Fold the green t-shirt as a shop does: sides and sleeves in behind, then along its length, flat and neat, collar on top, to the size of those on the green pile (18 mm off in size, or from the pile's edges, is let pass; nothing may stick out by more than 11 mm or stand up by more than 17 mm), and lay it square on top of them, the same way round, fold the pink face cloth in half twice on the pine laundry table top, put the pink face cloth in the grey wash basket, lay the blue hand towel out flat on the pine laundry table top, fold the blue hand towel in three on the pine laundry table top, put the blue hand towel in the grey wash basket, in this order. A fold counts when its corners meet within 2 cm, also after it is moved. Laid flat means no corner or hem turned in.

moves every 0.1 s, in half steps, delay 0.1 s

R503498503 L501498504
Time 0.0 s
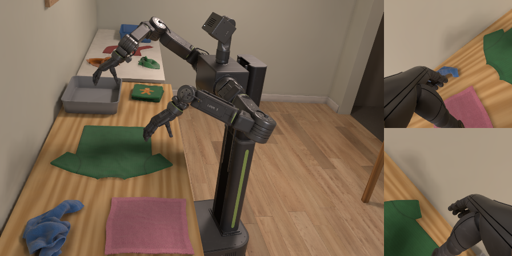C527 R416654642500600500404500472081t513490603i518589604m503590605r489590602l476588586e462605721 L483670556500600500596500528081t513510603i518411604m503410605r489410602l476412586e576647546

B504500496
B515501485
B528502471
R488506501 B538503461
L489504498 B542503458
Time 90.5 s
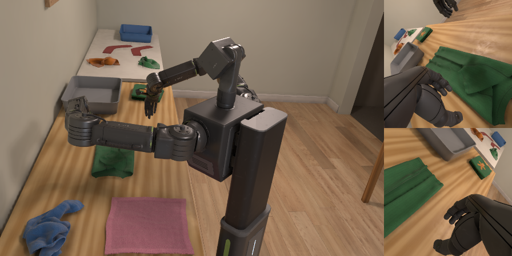C527 R464697652505598479475521595039t513514604i518565605m503565605r490565602l477567592e539623652 L411700594499600493481493402038t513486605i518435605m504435605r490435602l477433592e427642504

R482528414507490503500t500505500i500497500m500498500 L509524494504504499500t500494499i500503499m500502499
R480530408509490504500t500502500i500498500r500498500l500499500 L509526494t500498500i500501500m500502500r500501500l500501500
R480532406509490504500t500505500i500497500m500498500 L509526494504502499500t500495499i500503500m500502500l500501500
R479532404509488504500t499500500i500499500m500499500l500499500e436506458 L511526493t500501500i500499500m500499500r500502500l500501500
R479530404509488504500t500499500e431496444 L511526493504504499500i500501500m500501500l500501500
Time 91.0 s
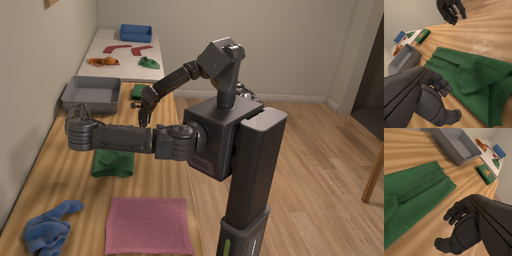C527 R459704633504599486467514593033t513517604i518562605m503563605r490563602l477565592e529625646 L412706593499600495478495402033t513483604i518437605m504437605r490436603l477434592e427645503

R480530406509488504500t500499500r500499500l500499500e429494437 L511526493t500501500m499500500l500501500
R481530412509490504500e437504441 L511526493504504499500m500501500l500501500
R483528418507490503500i500499500l500499500e444512445 L509524496t500501500i500499500r500501500l500501500
R484526424507490503500i500499500m500499500e449520448 L509522496502502501500t500496500i500502500m500501500
R485524429507492503500t500501500r500499500l500499500 L507518496502502501500t500499500i500501500l500501500
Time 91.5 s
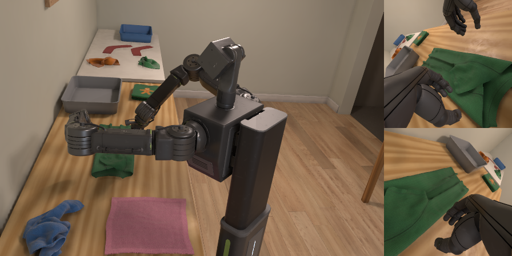C527 R454711613502600494459507591032t512517604i518561605m503562605r490562602l476564592e514625633 L414712591500600498476498403032t513483604i518438605m503438605r490438603l477436592e427649502

R487522435505492503500 L507516496502502500500t500495500i500503500m500501500
R490518441505492503500e470532468 L508516498502502500500t500501500i500501500m500501500r500501500l500501500
R491518447505494503500e476544479 L508514498502502500500
R491516455505494503500e479548482 L508512498i500499500
R495510468e487536491 L506508499
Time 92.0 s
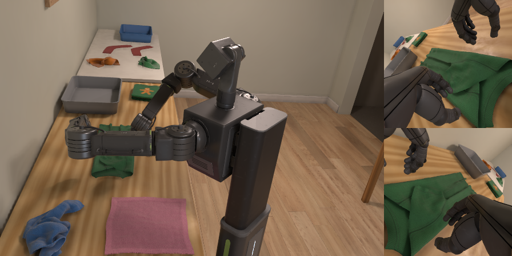C527 R450716598501600499453501588031t513518604i518561605m503561605r490561602l476564592e505631624 L415716591500600500474500403029t513481604i518440605m503439605r490439602l477437592e427651501

Re495518497
hold
hold
hold
hold
hold
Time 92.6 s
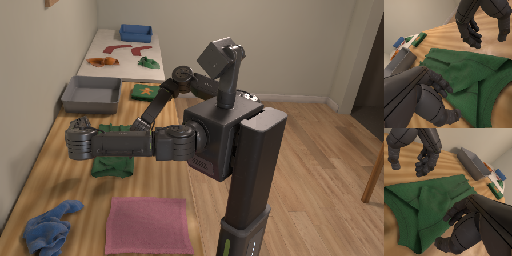C527 R449717595500600500452500588031t513518604i518561605m503561605r490561602l476563592e504635623 L416717591500600500474500403030t513482604i518439605m503439605r490439602l477437592e427652501

L504498501
R503500503
hold
L502498501
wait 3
R502512500e499520502 L504512499
R500526498e499540506 L502526500
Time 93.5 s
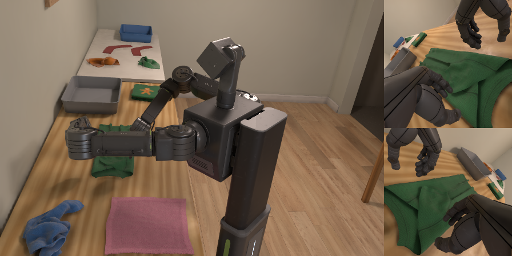C527 R449717595500600500452500588031t513518604i518561605m503561605r490561602l476563592e504635623 L416717591500600500474500403030t513482604i518439605m503439605r490439602l477437592e427652501

R498544499e496550501 L501544498500502500500
R498552499e496556499 L500554498
R497558497 L501560498
R497558497500500502500e499562496 L501558498
R497552497e501558494 L501550498e504526518
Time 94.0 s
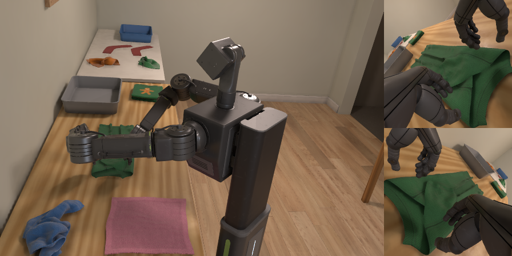C527 R448727595501600500452500588031t513518604i518561605m503561605r490561602l476563592e503645623 L415727590500600500473500404030t513482604i518439605m503439605r490439602l477437592e428657503

R500542498e503552497 L502540500
R500526500e501530496 L502524500
R502512500 L504512499
hold
hold
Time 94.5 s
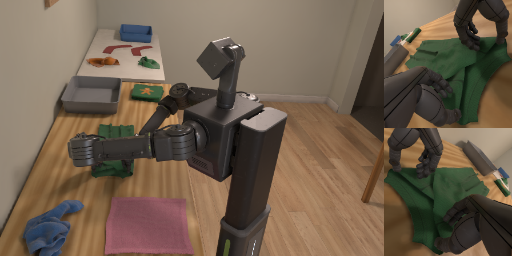C527 R448736594500600500452500588031t513518604i518561605m503561605r490561602l476563592e503654622 L415736590500600500473500404030t513482604i518439605m503439605r490439602l477437592e429661505

hold
hold
R504500499 L502500501
R504504499 L502504501
R502506500 L504506499
R502506501 L504506499
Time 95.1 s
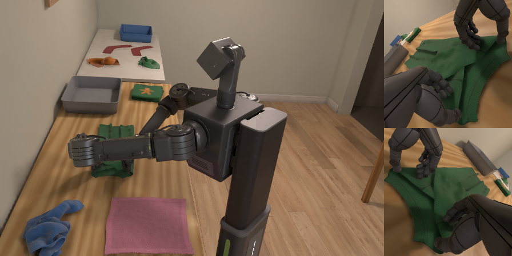C527 R448736594500600500452500588031t513518604i518561605m503561605r490561602l476563592e503655622 L415736590500600500473500404030t513482604i518439605m503439605r490439602l477437592e429662505

R502506501 L504506499
R504506501 L502506501
R504506499 L502506501
R504506499 L502506500
R502506500 L502508500
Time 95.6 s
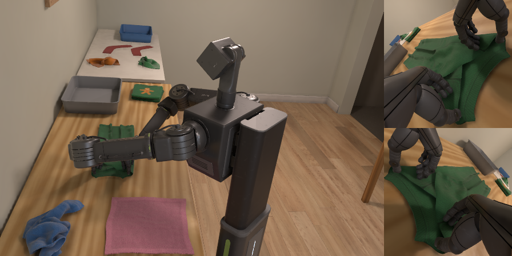C527 R448738594500600500452500588031t513518604i518561605m503561605r490561602l476563592e503656622 L415738590500600500473500404030t513482604i518439605m503439605r490439602l477437592e429663505

R502506501 L502508500
R502506501 L504508501
R502506501 L504508499
R500506500m500499500
Rt500502500i500498500m500498500r500498500l500498500 L502506500t500498501i500501501m500501501r500502500l500502500
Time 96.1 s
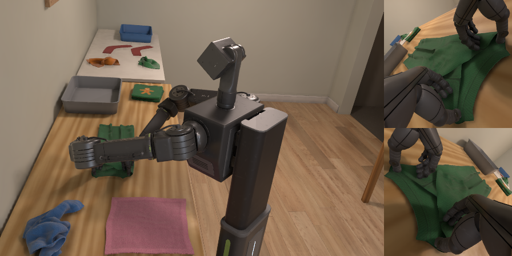C527 R448739594500600500452500588031t513518604i518560605m503561605r490561602l476563592e503657621 L415739590500600500473500404030t513482604i518440605m503440605r490439602l477437592e429664505

R500504502t500507499i500496500r500494500l500493500 L502506501t500494499i500502500r500505500l500505500
Rt501514497i500493498m500497499 Lt501486497i500506499m500503500l500505500
R500504502t502519494i500489497m500495498r500495500l501495500 L503506503t502480494i500510498m500506499r500505500l500506500
R500504502t502516495m500495499r500496500l501497500 Lt501484495
R501504504t501509497i500493499m500496500 L502504501i499508498m500504499r500503500l500503500
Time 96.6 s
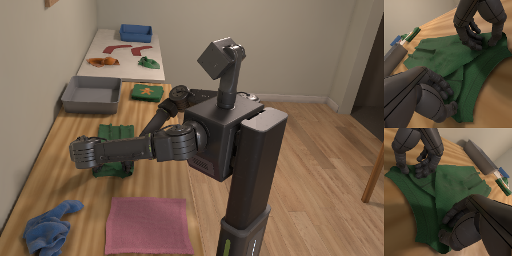C527 R447739595500600501452499588009t514533601i518553603m503556603r490555602l477557592e503657621 L415739591500600501473501404009t514467601i518446604m503444604r490445603l477443592e430664506

R501502504t500504499i500495499m500497500r500497500l500497500 L504504501t500495499i499506499m500504500r500504500l500503500
R500502502i500495499m500497500r500497500l500497500 L505504503l500503500
R500504502t500504499m500497500r500497500l500497500 L503504503t500496499i500505499m500503500r500504500l500503500
R499504504i499495499m500497500r500497500l500497500 L503506503t500495499i500506499m500503500r500503500l500503500
Rt500505499 Lt500494498m500503500r500503500l500503500
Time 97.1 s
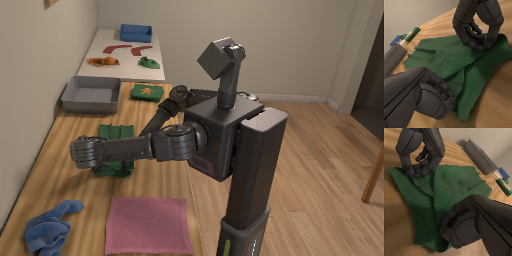C527 R447740595500600500452499588000t514537600i518549603m503552603r490551602l477552592e503657622 L416739592500600500473500404000t514462600i517451603m503449603r490449603l476448592e430664507

R499504504t500506498i500494499m500498500l500498500 L503506503t500493498i500505499r500503499
R499504504m500497500r500498500l500498500 L503506503i500505499m500503500r500503499l501503500
R499506506t500507497i500493498 L503506503t501494498r500503500
R499506506t500508497m500497500r500498500l500498500 L503506503500500500500t501493497i500506498m500503500r500503500l500502500
R499504506 L503506503t501492497l500502500
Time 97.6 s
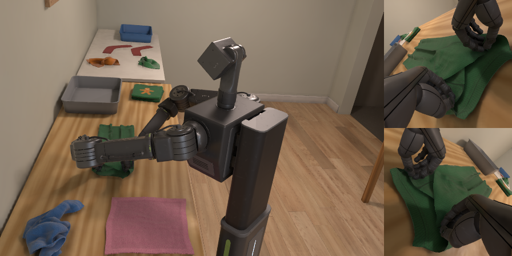C527 R447740596500600500452500588000t514536601i518548604m503549604r490548602l477549592e503657622 L416739593500600500473500404000t513461601i517454604m503453603r490453602l477452592e430665508

R499504506r500499500 L503506505r500502500
Rt501510496i499494498r500499500l500499500
Rm500498499 Lt501491497i499506498m500502500l500501500
R500506502m500498500r500499500l500499500 Lt501491496r500501500
Ri500494498 Ll500501500
Lt502491496i500507498m501502500r500501500l500501500
Rt501511496i500494498l500499500 Lt502491496r500501500
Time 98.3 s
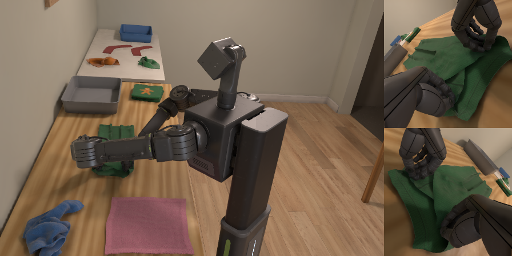C527 R446740597500600500452499588000t513536602i517546603m503547603r490545602l477547592e504657622 L416739593500600501473501404000t513460601i517455604m503455604r490456602l477455592e430665508

Ri500494498 Ll500501500
Ri500494498r500499500 Lt502490496i499507497m500502499r500501500
hold
Rt502510496i500495499m500498500l500499500 Lr500501500l500501500
Rt502510496
Ri499494498r500499500
R502498501i499494498m501497500l500499500 L502500501498500500500
R501490504498500499500t502511495m501497499e507500511 L503490503
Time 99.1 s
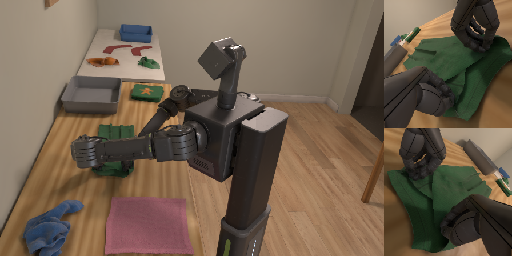C527 R446740597500600500452499588000t513538602i518544604m503546604r490544602l477545592e504657622 L416739593500600501473501404000t512460601i517455604m504456603r490458602l476456592e430665508

R502480508496500499500r500499500e510498518 L501480506496500501500
R502470510494500499500i500493497l500499500 L502472508494500501500i500509497
R502462510494500499500r500499500e506472517 L502464510494500499500
R503460512494500499500e503458514 L505460511494500499500
R501458514494500499500i499493497m500496499e503446512 L502456516492500500500r500501500
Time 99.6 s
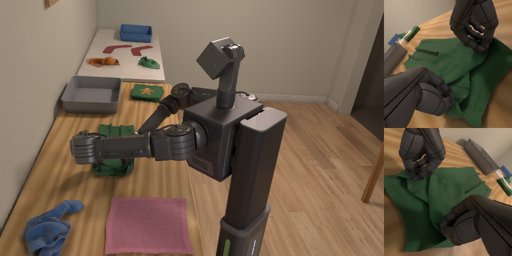C527 R446735598500600497452503588000t513539601i518544604m504547604r490543602l476544592e505655626 L416735595500600497473497404000t513459601i518453605m504456603r490458602l476456592e429661509

R500456518491500498500e508448517 L500456518490500500500t500509503i500499500m500497502
R502464516 L502464516t500504504i500504501m500502502r500504500l500504500
R502480510496500499500 Lt500503503r500501500l500502500
Lt500501501m499500500r500499500l501499500
L502498500t501493498i499507498m500503499
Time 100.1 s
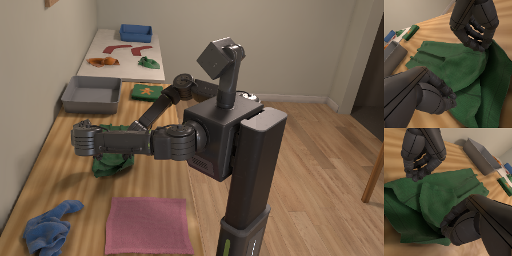C527 R446727601501600492452507587000t513539601i518544604m504547605r490542602l476544592e506645628 L416727598500600492474492404000t513464605i518455606m504456606r490460602l476459592e429656513

Lt500496499i499503499
Lt501495499i500503499
Lt501496499i500502499m500501500
Lt501497499
hold
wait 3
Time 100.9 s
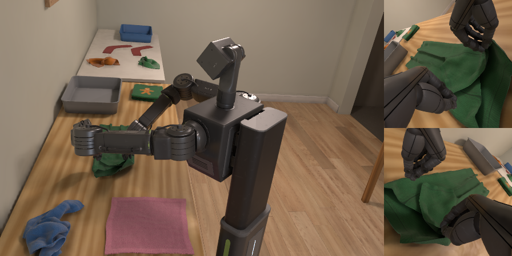C527 R446727601501600492452508587000t513539601i518544604m504547605r490542602l476544592e507645629 L416727598500600492474492404000t512466605i518459605m503458605r490458602l477456592e429656513

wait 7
R505512495502500501500 L503498497502500501500t500497499i500499500r500499500
R505524488506500501500 L503498495506500501500t500498499i500498500m500499500l500499500
R506536484509500502500 L501498494508500500500t500503499i500494500m500495500r500494500l500495500
R506538484509500502500e489540480 L501498494508500500500t501501499i500496501m500498500r500498500l500498500
R506538484509500502500e497550486 L503498493508500500500t501506500i500495499m500494500r500493500l500495500
R506534484507500503500t502510496e502554491 L503498493506500501500t500502500i500497500m500498500r500498500l500497500
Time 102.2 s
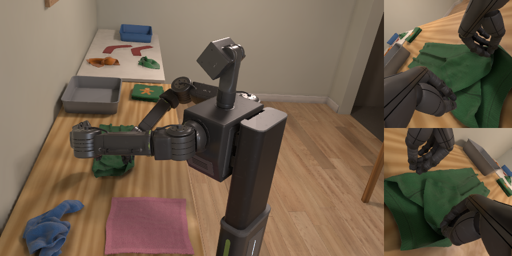C527 R446733599501600497452503588000t513539601i518544604m504547605r490542602l476544592e505649625 L415727597500600496474496404000t512467604i518455606m503455605r490454602l477453592e428657510

R507522488t502509497e500542492 L503498495504500501500t500506500i500494499m500493500r500493500l500494500
R506512490502500501500t502508497i499494498e501526496 L503498495t500501500i500497500m500497500r500498500l500497500
R504504493t501504499i499497499m500499499r500502500l500502500 L503498497502500500500t500506500i500493500m500493500r500493500l500493500
R504500493t500496501i500501500m500501500r500505500l500505500 Lt500502500i500497500m500498500r500498500l500497500
R507500494t500485502i500510500m500508500r500512500l500512500 Lt500507500i500493500m500493500r500493500l500493500
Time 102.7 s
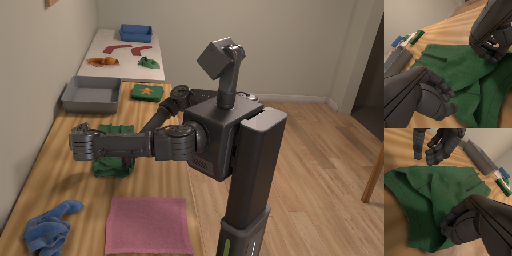C527 R447738596500600500452500588000t513539602i518545605m503547605r490543602l476544592e505657624 L415727596500600500474500404011t512472604i518449605m503449605r490448602l477447592e428658508

Rt500489502i500504500m500503500r500506500l501505500 L502498500t501502500i500498500m500498500r500498500l500498500
R505498497t500487502i500508501m500507501r500508500l500507500 L503498497t501507500i500493500m500493500r500493500l500493500
R504494499t500495501i500503501m500502501r500504500l500504500 Lt500502500i500498500m500498500r500498500l500498500
R502484501t500492500i500508500m500508500r500509500l501507500e498484500 L503498497t500507500i500493500m500493500r500493500l500493500
R501472506t500499500i500502500m500502500r500502500l500503500e499476504 Lt500502500i500498500m500498500r500499500l500498500
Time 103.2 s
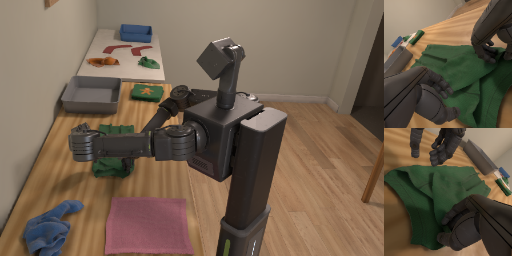C527 R447738595500600500452500588017t512524604i518554605m503554606r490554602l476555592e505657624 L415727595500600500474500404025t513479604i518441605m503441605r490441603l477439592e428658507

R500464510t500494500i500506500m500506500r500506500l500507500e499468506 L503496497t500507500i500493500m500494500r500494500l500494500
R502460510t500498500i500502500m500501500r500501500l500503500e499464506 Lt500502500i500499500m500499500r500499500l500499500
R502456510t500493500i500507500m500507500r500507500l500507500e502460510 L503496497t500507500i500494500m500494500r500493500l500494500
R502460510t500490500i500509500m500509500r500509500l500509500e499460504 Li500495500m500495500l500495500
R502472508e498468500 Lt500505500
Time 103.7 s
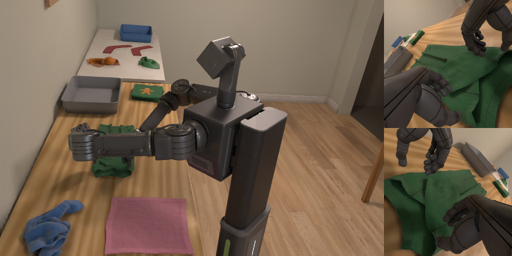C527 R447730597500600500452500588029t512519604i518560605m503560606r490560602l477562592e505650625 L415727595500600500474500404037t513485604i518436605m503436605r490436603l477434592e428657507

Re500484500 Li500498500
hold
Ri500501500
hold
R502500500
R502510501 L502508501
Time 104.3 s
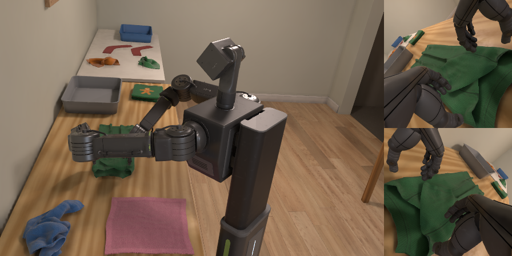C527 R447727598500600500452500588046t512510604i518568605m503568606r490569602l477570592e505646626 L415727595500600500474500404046t512490604i518432605m503432605r490431603l477430592e428658507

R501522504 L503520503
R502534508e502536501 L503532505
R502540510 L504540507
R502538510 L504538507
R502532508e504538499 L503534505
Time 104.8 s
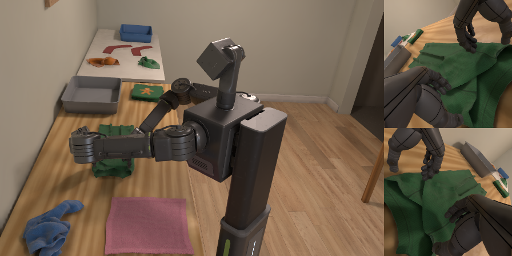C527 R447732599500600500452500588046t512510604i518568605m503568606r490569602l477570592e505651626 L415732596500600500474500404046t512490604i518432605m503432605r490431603l477430592e429661509

R503520503 L503520503500500502500
hold
R502502501
hold
hold
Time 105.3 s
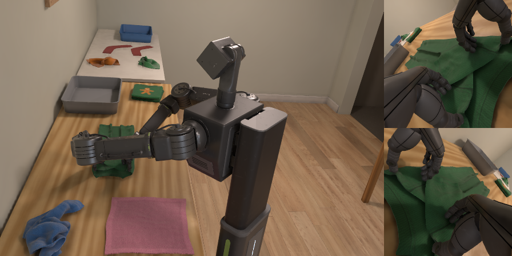C527 R447737600500600500452500588046t512510604i518568605m503568606r490569602l477570592e506655626 L415737597500600500474500404046t512490604i518432605m503432605r490431603l477430592e430664510

hold
R502500500 L502502500
R502504500 L504504499
R502508500 L504508499
R504508501 L504508499
R504508501 L502508500
R502508501 L502508501
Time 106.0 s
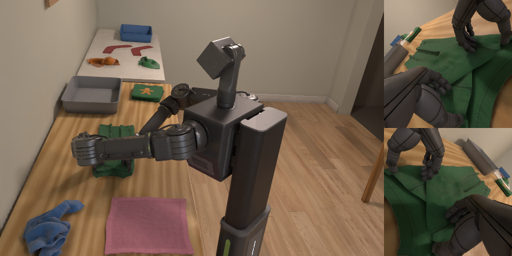C527 R447738600500600500452500588046t512510604i518569605m503568606r490569602l477570592e505656625 L415738596500600500474500404046t512490604i518432605m503432605r490431603l477430592e430665511

R502508500 L502508501
R502508500 L504510499
Rm500501500 L502510500
R502508501500500498500
L502508500
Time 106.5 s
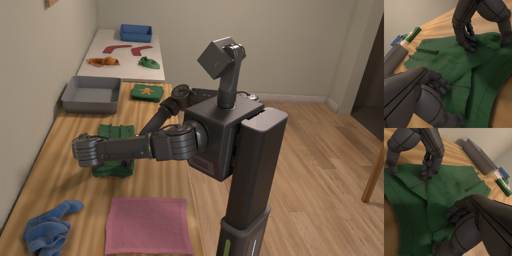C527 R447739600499600500452499588046t512510604i518569605m503569605r490569602l477570592e505657625 L415739597500600501474501404046t512490604i518432605m503432605r490431603l477430592e431666511

Rt500501500r500498500l500499499 Lt501499500r500502500l500502500
R502506501t500509500i500496500m500498500r500495500l500495499 Lt501493500i500503500m500501500r500506500l500506500
Rt501517498i500492499m500496500r500495500 L502508501t501486499i500507500m500503500
R501506504t502524495i500487498m500494499r500496500l500496500 Lt502478497i500511499m500505500
Rt502521495i499486498m500492499r500495500l500496500 L502508501t502477495i500513498m500507499r500504500l500503500
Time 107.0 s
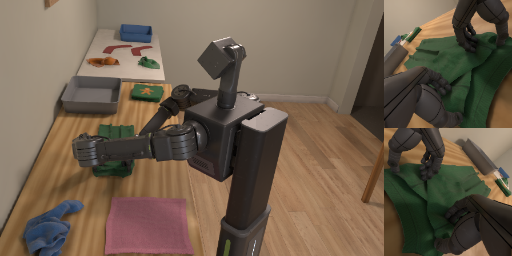C527 R447739600500600501452499588033t513520604i518566605m504566605r490564602l477566591e505657625 L415739597500600501474501404038t513484604i518435605m503434605r490436603l477435592e431666511

R500506502t501511497m500493500r500494500l500494500 L504508501t501483495i500512498m500507499r500505500l500505500
Rt500502500r500494500l500494500 Lt500493498i500508499m500505500r500506500l500505500
R502506501t499495502i500498500m500499501r500498500l500498500 L504506499t499502501i500503500r500503500l500503500
R502506501t499489503i500502501r500501500l500501500 L502506500t499510503i500498501m500500501r500500499l500499500
R500506502t498486503i501504501m500502501r500503500l500503500 L502508501t499514504i500496501m500498501r500498499l500497500
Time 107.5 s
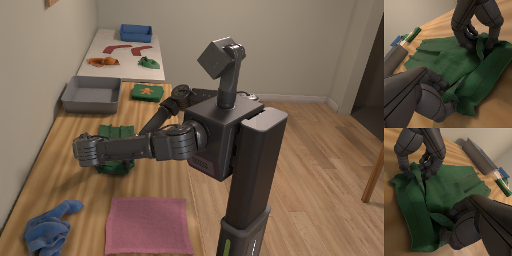C527 R446740601500600501452500588012t514532601i517556604m504558604r490558602l477559591e505657625 L416739598500600501474501404013t514468601i518444604m503441604r490442603l477440592e431666512

R500506502t499489503i501503502m500501502r500501500l500501500 Li500497501m500500501r500499500l500499500
R501508504t499491502i501504502 L502508501t499509502i500497501
R501508504t500497501i500502501m500500501r500498500l500498500 L503510503t499504501i500499501m500501501r500502500l500502500
R499508504t500505499i500501500r500494500l500494500 Lt500498500m500499501r500505500l500505500
R499508504t501514497i500497499m500498500 L503510503t501488498i500504500m500501500r500505500
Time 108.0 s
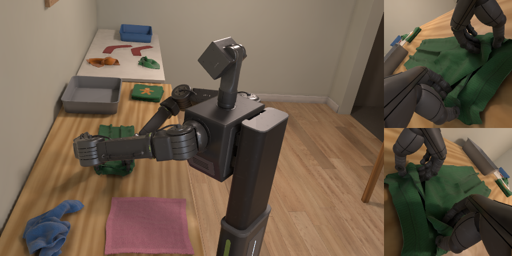C527 R446739602500600500452500588023t512520604i518555605m504557605r490558602l476560591e505657625 L416739598500600501474501404022t513478604i518444605m503443604r490441602l476440592e431666513

Rt502522493i500493498m500497499 Lt502480494i500507498m500503499l500504500
R499506504t502520493i500493498m500497499 L503510503t502479493i500509498m500504499r500503500l500503500
R501506504i500493498m500497499r500498500l501498500 L502508501m500504499r500503500l500503500
R500506502t501508497 L502506500i499507498r500503500
R501506504m500497500r500498500l500498500 L502508501t500488495i499508498m500503500r500503500l501502500
